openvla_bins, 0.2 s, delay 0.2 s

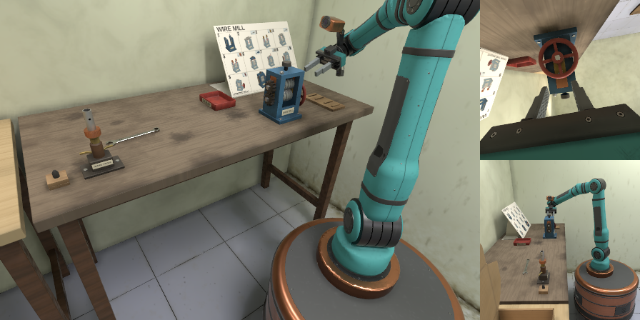R 277 -342 1078, -79 57 -24, 57 53 -63, 44. Base. Camera 1257, 4 -83 -55

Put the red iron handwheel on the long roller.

done
